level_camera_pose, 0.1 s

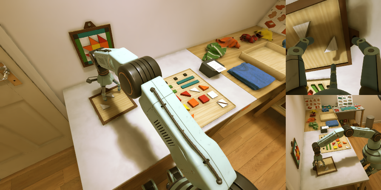R -213 615 547, 0 100 -1, 18 1 98, 108, tips 0 -63 149, 53 31 149, -53 31 149. Base. Camera 664, 0 77 64, 100 0 0
R447654387500600499518501598108t500500500i500500500m500500500 B500500500

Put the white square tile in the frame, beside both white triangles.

R447654387500600499518501598142t500481498i518510498m482510498
